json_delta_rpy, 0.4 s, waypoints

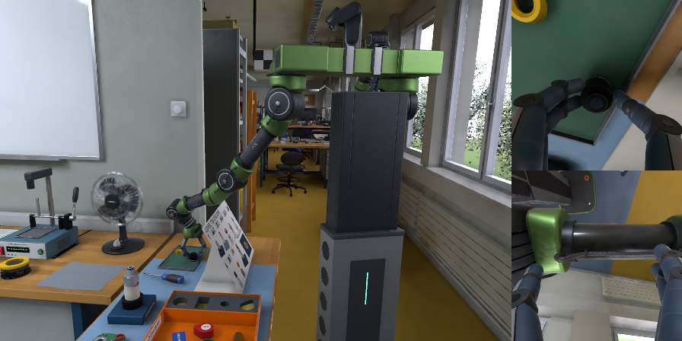R 236 -244 1625, 0 0 -100, 100 0 0, 126, tips 0 -75 146, 12 74 147, -12 74 147. L 405 564 872, 0 0 -100, -4 -100 0, 31, tips 0 26 146, 12 -22 147, -12 -23 147. Base. Camera -1138 555 1558, 97 -18 -18, -18 -98 1

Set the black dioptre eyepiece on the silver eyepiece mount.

{"right": {"position": {"x": 0.2, "y": 0.4, "z": 0.0}, "thumb": {"thumb_x": 0.0, "thumb_y": 0.3, "thumb_z": 0.1}}, "left": {"position": {"x": 0.1, "y": 0.1, "z": -0.3}, "grip": 0.11, "thumb": {"thumb_x": 0.0, "thumb_y": -16.0, "thumb_z": -5.3}, "index": {"index_x": 0.0, "index_y": 10.2, "index_z": -3.9}, "middle": {"middle_x": 0.0, "middle_y": 12.1, "middle_z": -3.7}}}
